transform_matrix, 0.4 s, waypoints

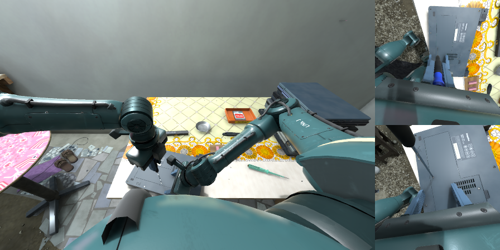R 316 -34 39, 33 47 -82, 82 -57 1, 66. L 333 1 191, 0 0 -100, 69 -72 0, 17. Base. Head -20 45. Camera 105 -28 573, 67 -24 -71, -34 -94 0
right matrix: 0.463 0.821 0.334 0.316 0.674 -0.571 0.469 -0.034 0.575 0.008 -0.818 0.039; gripper: 0.066
left matrix: 0.721 0.693 0.004 0.333 0.693 -0.721 0.003 0.001 0.005 0.001 -1.000 0.191; gripper: 0.017
base: 0.000 0.000 0.000
head: -0.351 0.784

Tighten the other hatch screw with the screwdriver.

right matrix: 0.463 0.819 0.338 0.317 0.677 -0.573 0.461 -0.034 0.572 0.016 -0.820 0.036
left matrix: 0.973 -0.229 0.005 0.333 -0.229 -0.974 0.000 0.005 0.005 -0.001 -1.000 0.187; gripper: 0.000
